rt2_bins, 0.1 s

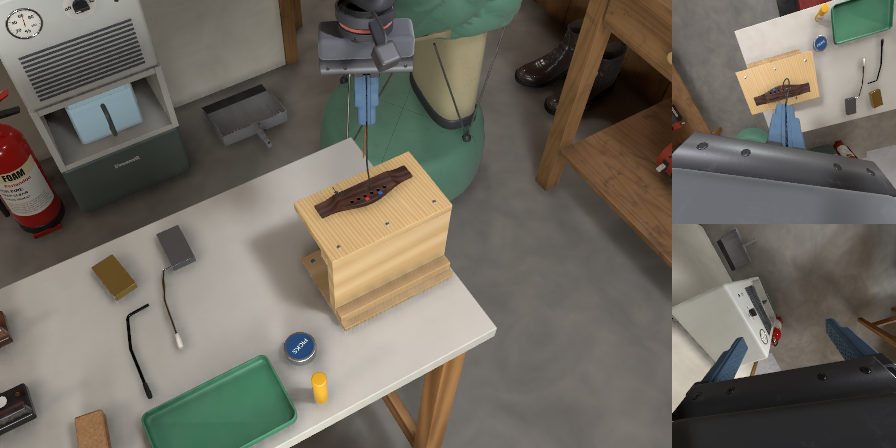R 767 2 1139, 0 0 -100, 0 100 0, 110. L 477 852 1194, 6 16 -99, 94 -34 0, 0. Camera 726 1457 1867, -18 -55 -81, -93 36 -3

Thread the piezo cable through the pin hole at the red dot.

0 128 128 128 128 128 128 0 128 128 128 128 128 128 255
